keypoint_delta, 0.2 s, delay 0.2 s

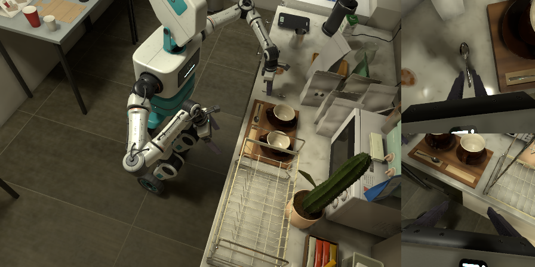R 148 1130 754, 50 87 2, 3 1 -100, 121. L 468 1223 1157, 19 98 -7, -34 0 -94, 24. Base. Camera 1238, 5 82 57, 100 -6 0

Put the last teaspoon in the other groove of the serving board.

L500500500508500522492500478 B500500500
